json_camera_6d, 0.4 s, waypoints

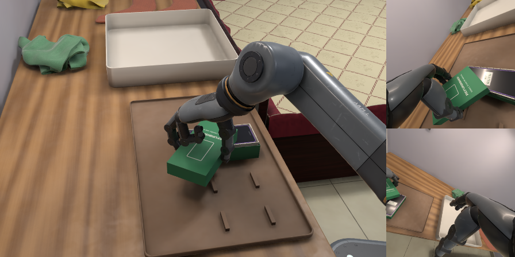R 156 -340 858, -1 81 59, -99 -8 9, 96, tips 17 -13 122, 29 106 123, 6 107 125, -18 107 121. L 17 34 750, -2 81 59, 89 28 -36, 71, tips 17 -3 123, 28 -90 125, 6 -90 125, -14 -42 56. Base. Camera 547, 1 -81 -59
{"right": {"position": [0.156, -0.340, 0.858], "rotation": [-0.118, 0.582, -0.805, -0.993, -0.078, 0.090], "gripper": 0.096, "thumb": [0.017, -0.013, 0.122], "index": [0.029, 0.106, 0.123], "middle": [0.006, 0.107, 0.125], "ring": [-0.018, 0.107, 0.121]}, "left": {"position": [0.017, 0.034, 0.750], "rotation": [0.449, -0.520, 0.726, 0.893, 0.276, -0.355], "gripper": 0.071, "thumb": [0.017, -0.003, 0.123], "index": [0.028, -0.090, 0.125], "middle": [0.006, -0.090, 0.125], "ring": [-0.014, -0.042, 0.056]}, "base": [0.000, 0.000, 0.000]}

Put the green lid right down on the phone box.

{"right": {"position": [0.155, -0.340, 0.858], "rotation": [-0.118, 0.582, -0.805, -0.993, -0.078, 0.090], "gripper": 0.096, "thumb": [0.017, -0.013, 0.122], "index": [0.029, 0.106, 0.124], "middle": [0.006, 0.107, 0.125], "ring": [-0.018, 0.107, 0.121]}, "left": {"position": [0.039, 0.007, 0.789], "rotation": [0.838, -0.317, 0.444, 0.546, 0.500, -0.673], "gripper": 0.056, "thumb": [0.018, -0.014, 0.124], "index": [0.028, -0.085, 0.125], "middle": [0.006, -0.084, 0.124], "ring": [-0.013, -0.042, 0.056]}, "base": [0.000, 0.000, 0.000]}
